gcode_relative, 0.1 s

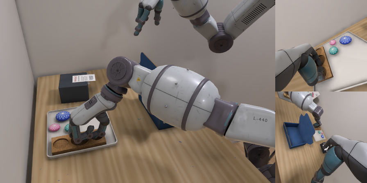R 615 -172 1057, 13 -20 -97, 57 81 -9, 86, tips 21 -14 152, 22 129 153, 8 55 93. L 779 253 811, 1 0 -100, -88 -47 0, 0, tips 24 -44 133, 28 -68 135, 9 -54 91. Base. Camera 600 812 1321, 5 -86 -50, -100 -6 1

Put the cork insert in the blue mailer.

T1 G91 G1 X0.0 Y0.0 Z0.0 A0.0 B0.0 C0.0 S85.4
T2 G91 G1 X-1.5 Y1.0 Z11.9 A0.0 B0.0 C0.0 S0.2
T2 M100 (thumb) 0.2 -1.2 -0.3
T2 M100 (middle) 0.0 -0.9 -2.3
